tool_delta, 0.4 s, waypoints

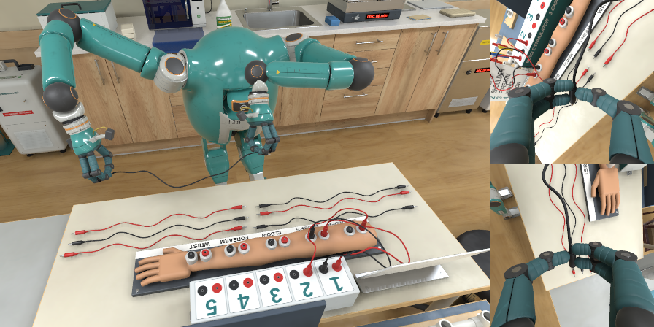R -395 573 590, 25 94 -22, 1 -23 -97, 4, tips 0 -12 130, 12 7 131, -12 10 132. L 42 567 674, 6 83 -55, -64 46 62, 4, tips 0 13 130, 12 -7 131, -12 -10 131. Base. Camera 780, -1 67 74, 100 1 0

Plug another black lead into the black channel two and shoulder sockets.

R590546525499525509496t500517489i500488492m500484491 L472418532519522462496t500488493i500509495m500511494 B500500500
